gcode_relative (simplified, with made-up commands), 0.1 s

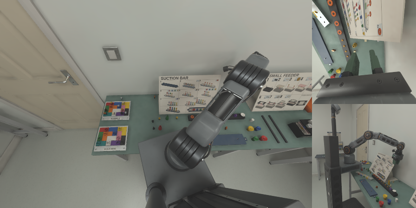R 352 -468 232, 7 25 -97, 97 -26 0, 30. Base. Camera 6 145 785, 52 -16 -84, -30 -95 0

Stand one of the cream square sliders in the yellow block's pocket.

G91 G1 X-0.5 Y-0.1 Z-24.2
